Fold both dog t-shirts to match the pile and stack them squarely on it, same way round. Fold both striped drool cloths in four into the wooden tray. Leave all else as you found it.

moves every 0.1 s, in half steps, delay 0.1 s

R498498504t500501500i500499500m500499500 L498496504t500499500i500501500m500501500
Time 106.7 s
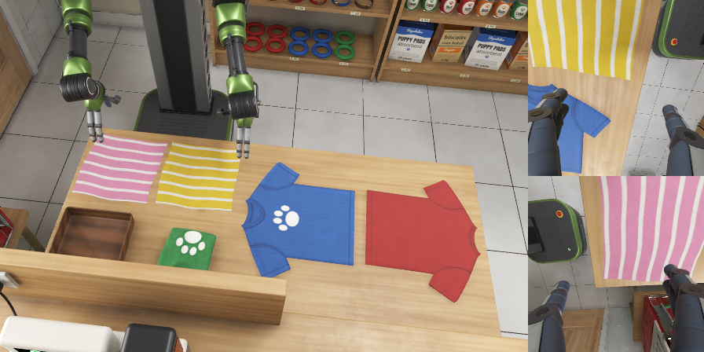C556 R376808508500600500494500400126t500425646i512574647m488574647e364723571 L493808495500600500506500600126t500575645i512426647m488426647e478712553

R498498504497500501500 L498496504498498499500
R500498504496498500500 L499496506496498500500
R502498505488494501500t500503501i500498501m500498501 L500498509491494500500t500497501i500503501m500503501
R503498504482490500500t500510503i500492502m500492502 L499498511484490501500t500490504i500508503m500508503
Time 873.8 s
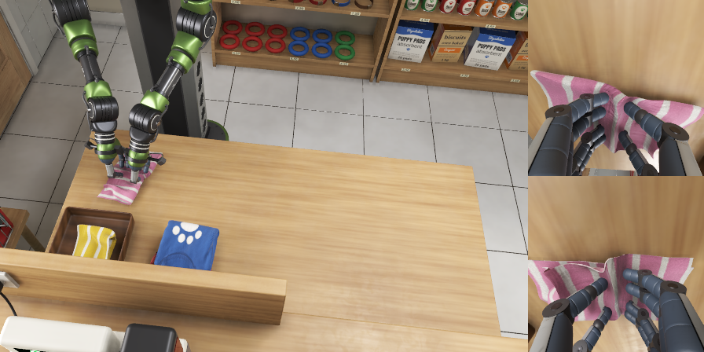C556 R391835478517599501522495597023t500479644i512519645m488521646e356746568 L407835474486599508477505403023t500520644i512481645m488479647e454747559

Rt500504499i500498500m500495499 Lt500499500i500499501m500503499
Rt500510497i500493499m500491498 Lt500493498i500504499m500507498
Rt500516494i500488497m500488496 Lt500487496i500508498m500510497
Rt500517493i500486496m500487495 Lt500482492i500513495m500514495
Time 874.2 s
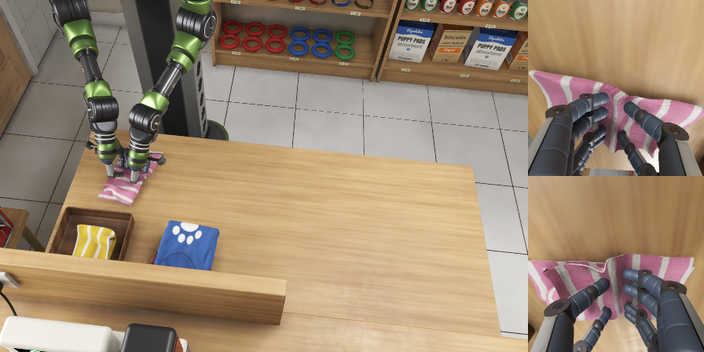C556 R391836478516599501522495597014t500485643i512516645m488515645e356746568 L407836474486599509477505403018t500517644i512482645m488483645e453747559

Rt500510496m500492497 Lt500486494i500512496m500511496
Rt500502500i500496500m500497500 Lt500495499i500506499m500505499
Rt500499502i500499501m500500501 Lt500500502i500501501m500501501
Rt500498502 Li500502501
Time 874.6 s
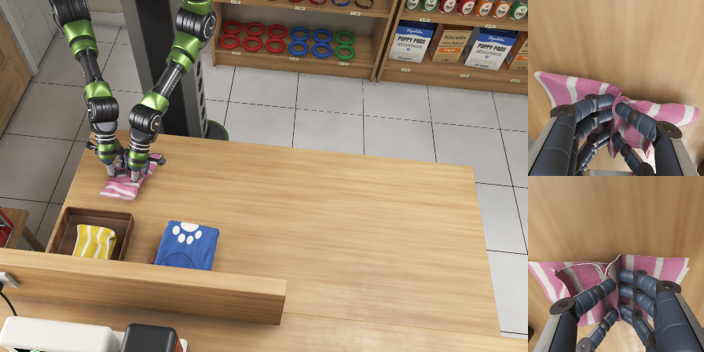C556 R391836478517599501522495597002t500491641i512511643m488510644e356746568 L406836474486599509477505403001t500508641i512489643m488490643e453747559

Rt500498502i500500501m500501501 Lt500501501i500501501m500500501
Rt500502500i500497500m500498500 L501504503t500498500i500503501m500503500
Rt500503499 Lt500499500i500502501m500502500
Rt500509496i500493498m500493497 Lt500494498i500506499m500506498
Rt500511495i500490497m500491496 L501506503t500492497i500507498m500507497
R499506502t500512494i500489496m500490496 Lt500488494i500511496m500511495
Rt500513494i500489496m500490496 Lt500487494i500512496
Ri500489496
R498506504 Lm500511496
Rm500489496
hold
Lt500487493m500511495
Ri500488496
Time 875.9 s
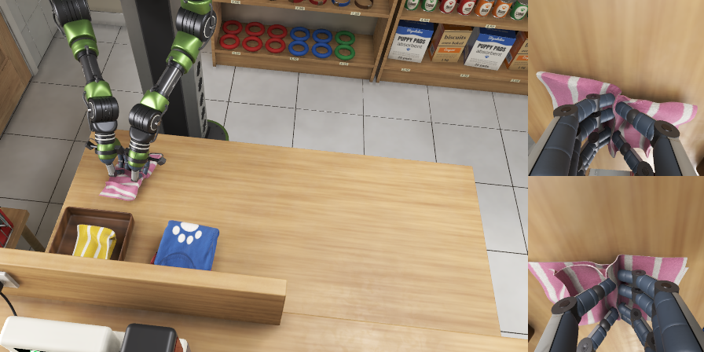C556 R391836478517599501522495597001t500492642i512510644m488509645e356746568 L406836474486599509477505403000t500508642i512490644m488492645e453747559

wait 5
R498504504 L501504503
R498502504 L501502503
R498500504 L501498503
R499496502 L501496503m500511495
R499492502t500514493 L503492504i500512495
R499488502m500489495 L503488504
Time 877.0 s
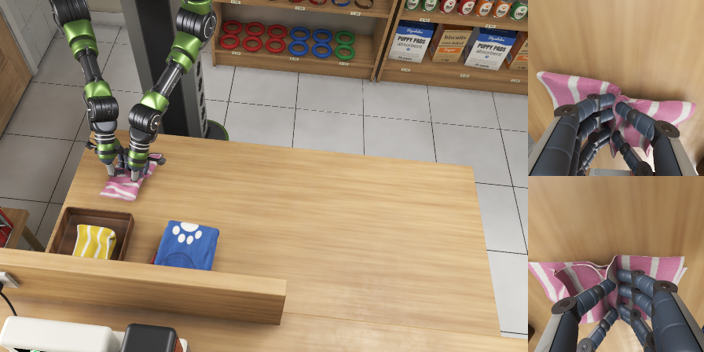C556 R391835478517599501522495597000t500492642i512509644m488509645e356746569 L406835474486599509477505403000t500508642i512491645m488492645e454747559

R500486504t500511495i500491496m500491496 L503486504t500489495i500510496m500509496
R500482504t500506499i500495499m500495499 L501482503497500501500t500495498i500505498m500505498
R500480504497500501500t500503500i500498500m500497500 L499478502t500497499i500503499m500503499
R499476502t500504499i500496499m500496499 L499476502t500496499i500504499m500504499
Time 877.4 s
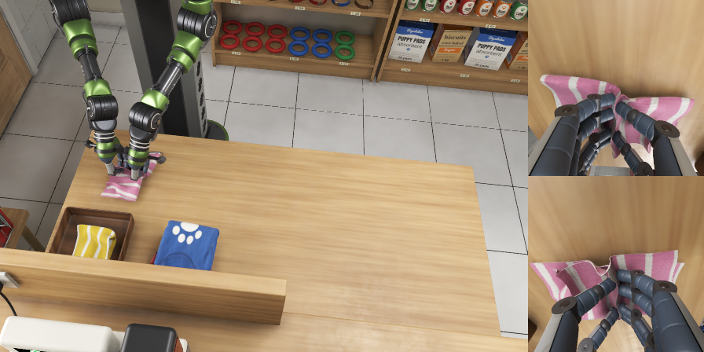C556 R391834479517599501522495597000t500492643i512509644m488509645e355746570 L407834475486599509477505403000t500508642i512491645m488492645e454748560

R499474502t500505498 L499474502497500501500t500497499i500503499m500503499
R499474502497500501500m500495498 L501476503497500501500
R499476502497500501500 L501476503t500496499i500504499m500504499
R501478503 L502478501497500501500
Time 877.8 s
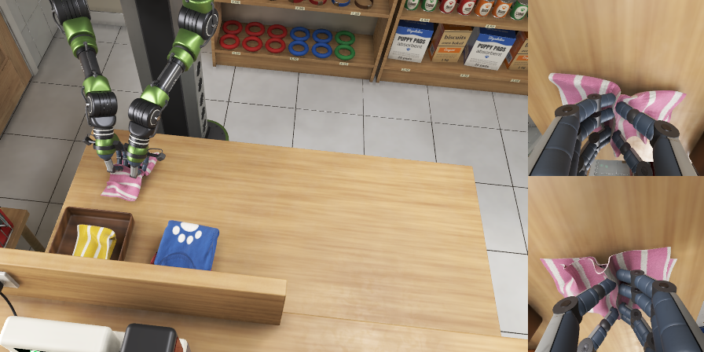C556 R391830478516599500522496598000t500491643i512509645m488509646e355747572 L407830475486599507477504403000t500508643i512491645m488491645e455748562

R501480503497502501500 L500480500
R499484502 L500484500497498501500t500495498m500505498
R499488502497500501500 L499488502
hold
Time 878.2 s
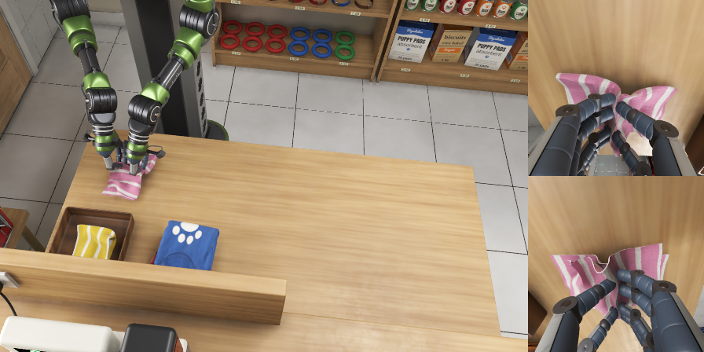C556 R391827479516599499522498597000t500491643i512509645m488509646e354747573 L407827475485599506477502403000t500508643i512491645m488491646e456748563

L501496503
hold
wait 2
R499496502 L499498502
R499494502 L499494502
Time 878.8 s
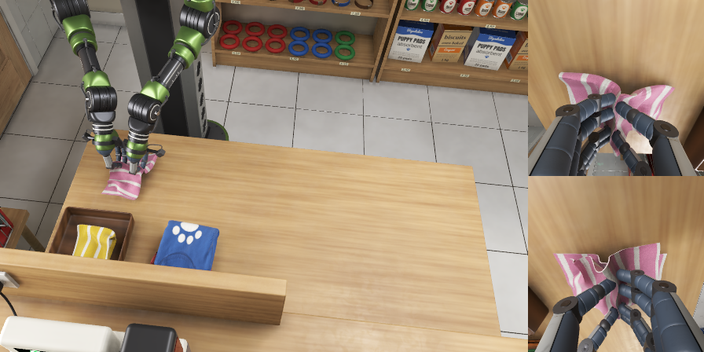C556 R391826479516599498522499598000t500491643i512509645m488509646e354747574 L407826475485599505477502403000t500508643i512491645m488491645e456748564

R498488499 L499488502498500499500
R498482499497500501500 L498482499
R496476498 L498476499497500501500
R496472500 L496470498497498501500
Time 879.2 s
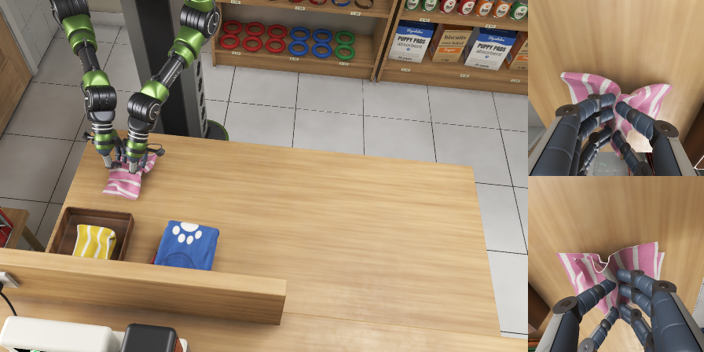C556 R391825478516599498522499598000t500491643i512509645m488509646e354747574 L406825475485599505477502403000t500508643i512491645m488491645e456748564

R496466498497500501500 L496466498497498501500
R495462497497498501500 L496462498496498500500
R495458497496498500500 L495460497496498500500
R493456496496498500500 L495456497495496502500
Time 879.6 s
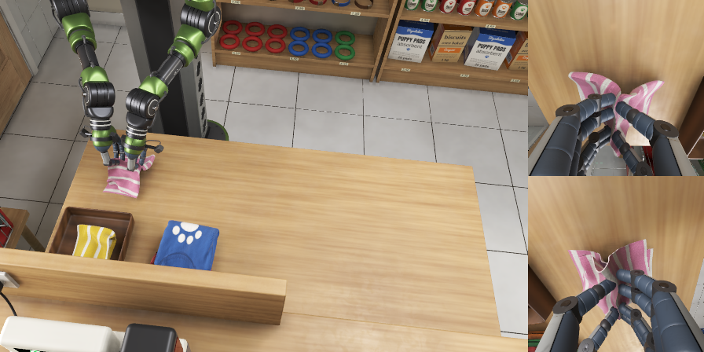C556 R390820478515599496522500598000t500491643i512509645m488509646e353747575 L406820474485599503478500402000t500508643i512491645m488491645e457748565

R495456497496498500500 L495454497
R494454495495498502500 L495454497496496500500
R495454497 L495454497496498500500
R493454496 L495454497496498500500
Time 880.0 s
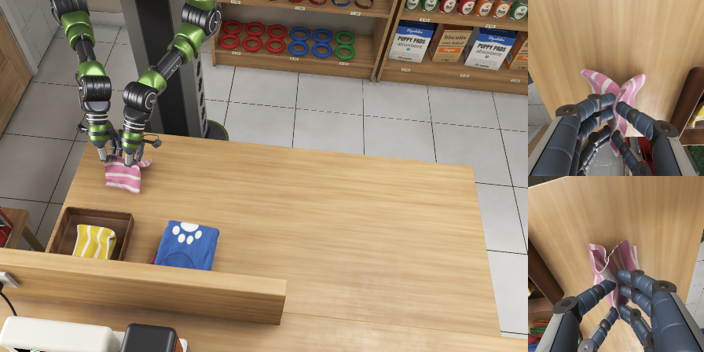C556 R390814477515599494521503598000t500491643i512509645m488509646e352747577 L405814473484599501480498402000t500508643i512491645m488491645e457748566

R495456497497498501500 L496456498497498501500
R496458495496498500500 L496458498497498501500
R495460497 L496460498497496501500
R495464497496500500500 L496464498
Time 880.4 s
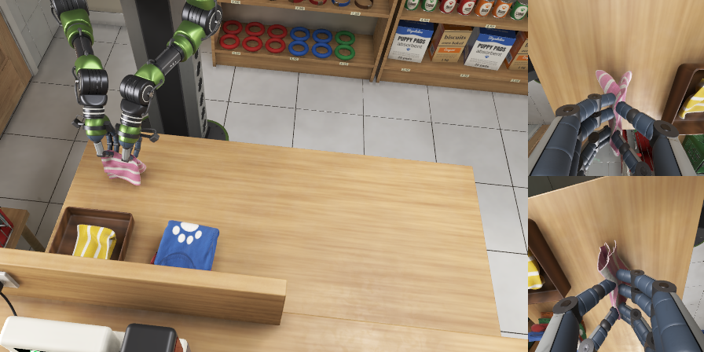C556 R389807476514599492520505598000t500491643i512509645m488509646e352747578 L404807472484599499481496402000t500508643i512491645m488492645e457748567

R495468497 L496468498497498501500
R496472498497500501500 L496474498497498501500
R496478498 L498478499
hold
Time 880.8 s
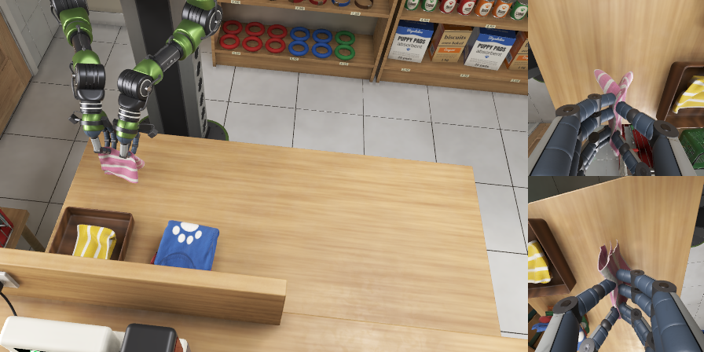C556 R388802475515598491520506598000t500491643i512509645m488509646e352748578 L404802472483599497482494402000t500508643i512491645m488492645e457748567

R500490500 L499492502
hold
hold
R499498502
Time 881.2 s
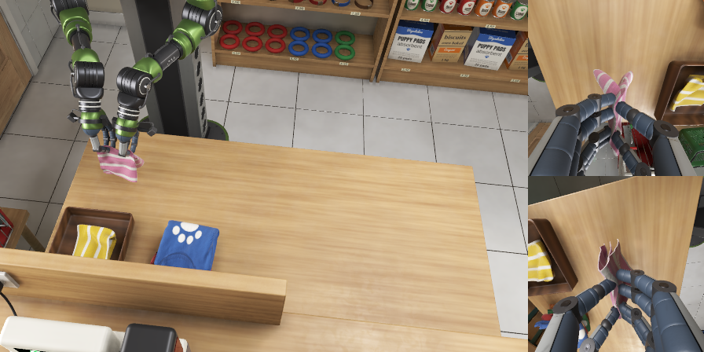C556 R388800475514598490520507598000t500491643i512509645m488509646e352748578 L404800472483599497483494402000t500508643i512491645m488492645e457748567

hold
hold
hold
hold
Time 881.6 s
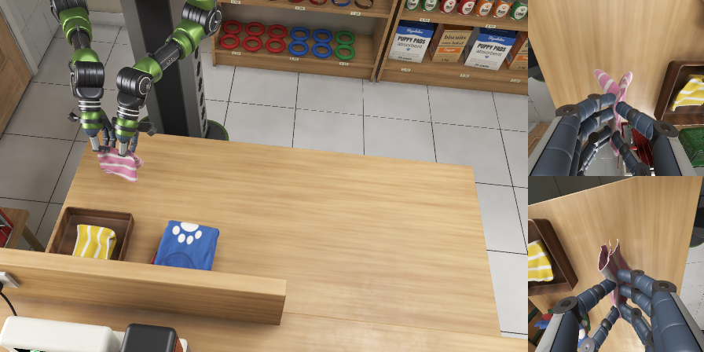C556 R388800475514598490520507598000t500491643i512509645m488509646e352748578 L403800472483599497483494402000t500508643i512491645m488492645e457748567

hold
hold
L501498503
hold
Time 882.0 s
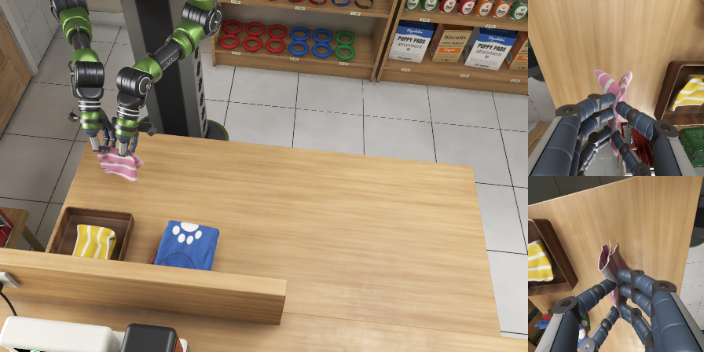C556 R388800475514598490520507598000t500491643i512509645m488509646e352748578 L403800472483599496483494402000t500508643i512491645m488492645e457748567

hold
hold
hold
Re500512500 Le500512500
R499496502e500524500 L500496500e500524500
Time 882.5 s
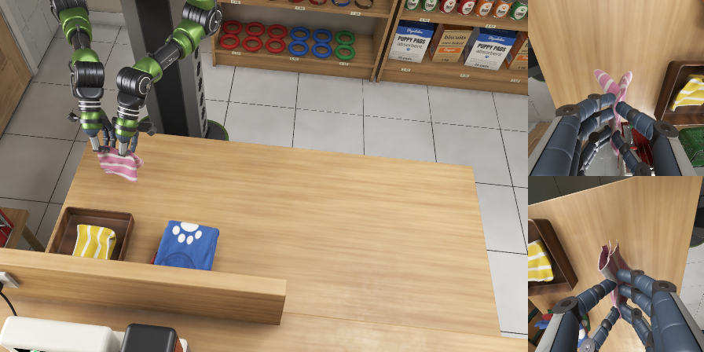C556 R388800475514598490520507598000t500491643i512509645m488509646e352748578 L404800472483599497483494402000t500508643i512491645m488492645e458748567

Re501536498 Le498536499
Re501542498 Le496544498
Re502548496 Le497548496
R501498503e503552495 L501498503e497552496
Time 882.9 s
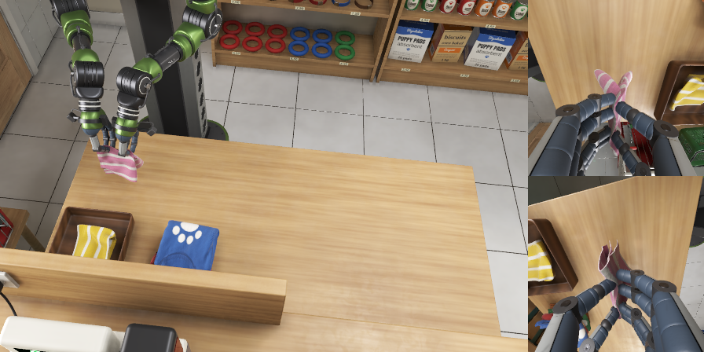C556 R388800475514598490520507598000t500491643i512509645m488509646e352752578 L403800472483599496483493402000t500508643i512491645m488492645e457752567

Re504554493 Le497556494
Re504556493 Le497556494
Re503554490 Le496556491
Re503552490 Le494552490
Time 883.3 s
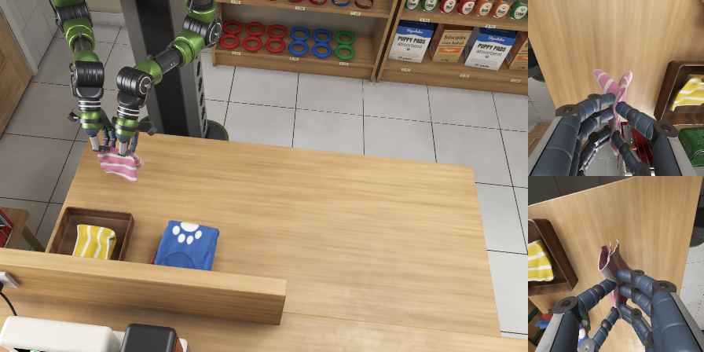C556 R388800475514598490520507598000t500491643i512509645m488509646e352760577 L404800472483599496483493402000t500508643i512491645m488492645e457760566

R499500502e503546490 Le494546490
Re503538490 L499500502e496540491
Le497530494
hold
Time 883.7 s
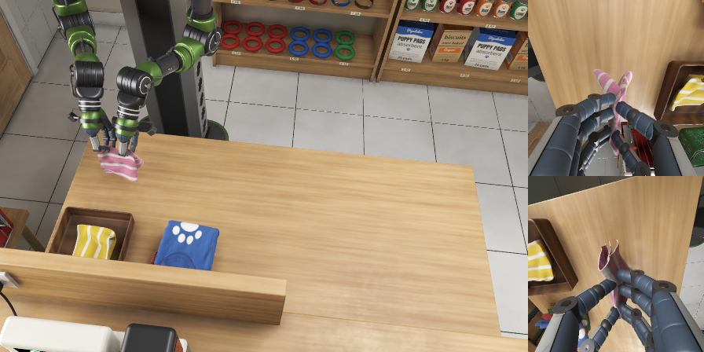C556 R388800475514598490520507598000t500491643i512509645m488509646e353767576 L404800472483599496483493402000t500508643i512491645m488492645e456768565

hold
hold
hold
R498498499497498501500 L498498499498500499500
R497498496 L497498496497498501500
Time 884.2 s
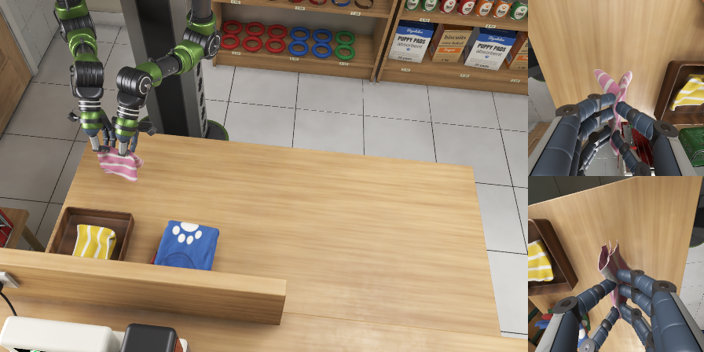C556 R388800475514598490520507598000t500491643i512509645m488509646e353769575 L403800472483599496483493402000t500508643i512491645m488492645e456770564

R494494490495498502500 L494494490495498502500
R491492484495498502500 L492492485493496501500
R486488475492498503500 L487488477490496502500
R483486468490498502500 L485486472490494502500
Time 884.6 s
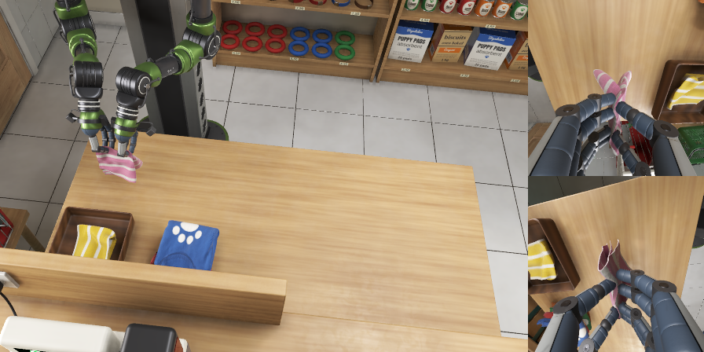C556 R387800473514598488519509598000t500491643i512509645m488509646e353769575 L403800470483598494484491402000t500508643i512491645m488492645e456770564

R480482465487498502500 L482484466487494502500
R478482461486498501500 L480482460487492502500
R478480457486496501500 L477482458486492501500
R477482454483496502500 L476482456484492501500
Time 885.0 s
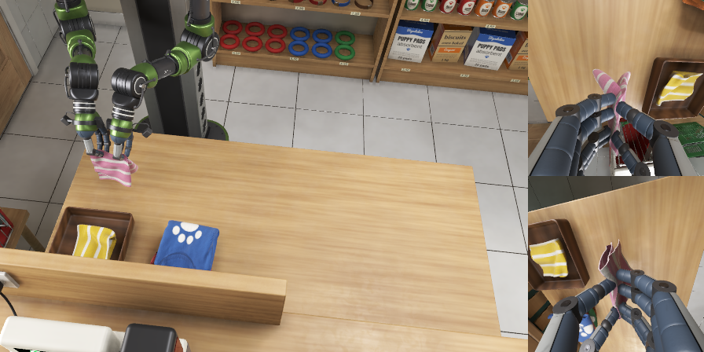C556 R384797468513598483517514597000t500491643i512509645m488509646e353769573 L400797465482598488487486402000t500508643i512491645m488492645e454770561

R477482449483496502500 L475482453483492502500
R475482448483498502500 L478482452483492502500
R475484448483498502500 L478484452483492502500
R477486449483500502500 L478486452483492502500
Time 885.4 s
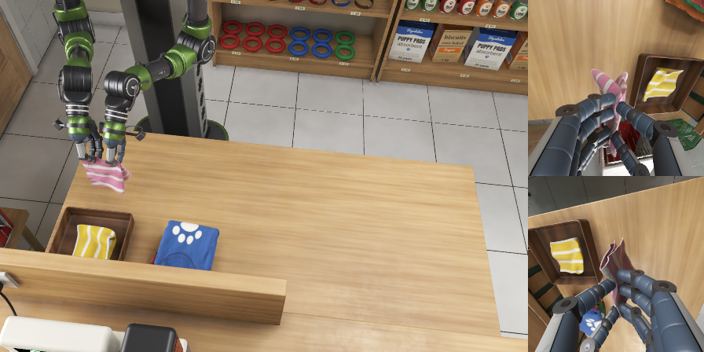C556 R381795460513596475515523596000t500491643i512509645m488509645e353769571 L397795458482596479491478403000t500508643i512491645m488492645e451769557

R479488450483500502500 L480490453483494502500
R480492453483500502500 L481492454483496502500
R481494454483500502500 L483494455483496502500
R483498455483502502500 L484498458483496502500
